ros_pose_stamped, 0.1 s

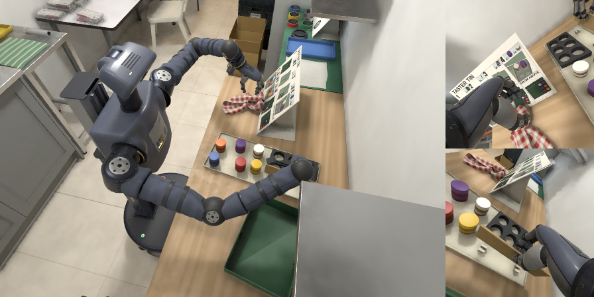R 657 -38 123, 1 0 -100, 22 97 0, 1, tips 15 38 124, 23 54 125, 6 53 125, -9 41 57, -21 40 52. L 450 330 205, 0 0 -100, -100 0 0, 40, tips 15 -19 124, 21 -74 125, 4 -75 125, -12 -75 122, -28 -77 109. Base. Camera 470 -594 1002, -10 58 -81, 99 16 0
right_pose: {position: {x: 0.6569, y: -0.0385, z: 0.1228}, orientation: {x: 0.112, y: 0.994, z: 0.001, w: 0.003}}
right_gripper: {position: 0.0007}
right_thumb: {thumb_x: 0.0149, thumb_y: 0.0377, thumb_z: 0.1242}
right_index: {index_x: 0.0234, index_y: 0.0539, index_z: 0.1248}
right_middle: {middle_x: 0.0057, middle_y: 0.0530, middle_z: 0.1254}
right_ring: {ring_x: -0.0094, ring_y: 0.0408, ring_z: 0.0571}
right_little: {little_x: -0.0211, little_y: 0.0400, little_z: 0.0521}
left_pose: {position: {x: 0.4503, y: 0.3296, z: 0.2047}, orientation: {x: 0.707, y: -0.707, z: 0.000, w: 0.000}}
left_gripper: {position: 0.0404}
left_thumb: {thumb_x: 0.0151, thumb_y: -0.0191, thumb_z: 0.1242}
left_index: {index_x: 0.0210, index_y: -0.0745, index_z: 0.1252}
left_middle: {middle_x: 0.0041, middle_y: -0.0746, middle_z: 0.1248}
left_ring: {ring_x: -0.0124, ring_y: -0.0748, ring_z: 0.1217}
left_little: {little_x: -0.0276, little_y: -0.0769, little_z: 0.1090}
base: {forward: 0.0000, left: 0.0000, turn_left: 0.000}

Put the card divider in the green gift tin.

right_pose: {position: {x: 0.6565, y: -0.0383, z: 0.1436}, orientation: {x: 0.112, y: 0.994, z: 0.001, w: 0.002}}
right_gripper: {position: 0.0000}
right_thumb: {thumb_x: 0.0159, thumb_y: 0.0479, thumb_z: 0.1210}
right_index: {index_x: 0.0224, index_y: 0.0499, index_z: 0.1235}
right_middle: {middle_x: 0.0054, middle_y: 0.0470, middle_z: 0.1225}
right_ring: {ring_x: -0.0099, ring_y: 0.0413, ring_z: 0.0566}
right_little: {little_x: -0.0209, little_y: 0.0404, little_z: 0.0517}
left_pose: {position: {x: 0.4504, y: 0.3296, z: 0.2046}, orientation: {x: 0.707, y: -0.707, z: 0.000, w: 0.000}}
left_gripper: {position: 0.0402}
left_thumb: {thumb_x: 0.0147, thumb_y: -0.0194, thumb_z: 0.1237}
left_index: {index_x: 0.0210, index_y: -0.0746, index_z: 0.1252}
left_middle: {middle_x: 0.0041, middle_y: -0.0738, middle_z: 0.1245}
left_ring: {ring_x: -0.0125, ring_y: -0.0746, ring_z: 0.1217}
left_little: {little_x: -0.0275, little_y: -0.0771, little_z: 0.1090}
